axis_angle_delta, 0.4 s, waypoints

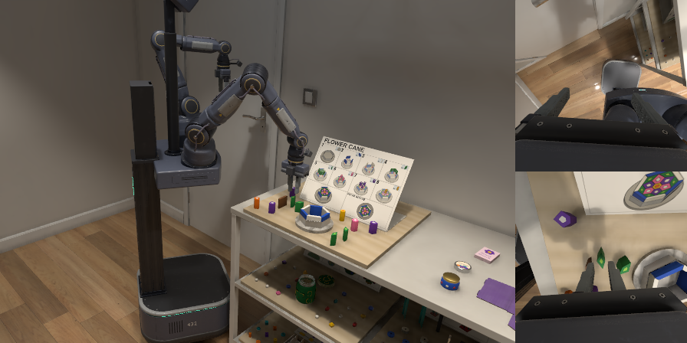R 421 -376 98, 0 0 -100, 54 -84 0, 24. L 270 267 400, 0 0 -100, 0 -100 0, 110. Base. Camera -241 -1796 776, 31 88 -36, 95 -31 4

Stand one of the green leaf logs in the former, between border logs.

right position: 0.1 0.0 -2.8; rotation: 0.41 0.91 0.00 0.6
left position: 0.0 0.0 0.0; rotation: 0.19 -0.98 -0.02 0.1
base: 0.0 0.0 0.0
